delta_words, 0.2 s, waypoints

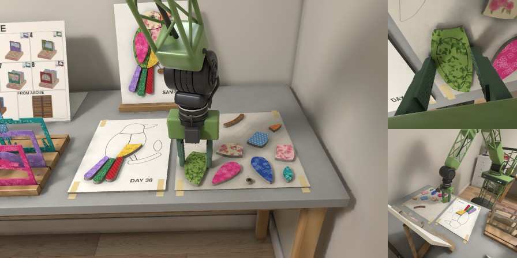R -16 496 588, 0 100 0, 99 0 -11, 54. Camera 503, -2 56 83, 100 4 0

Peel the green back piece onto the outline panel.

R left 3 up 6 away 1 close 6
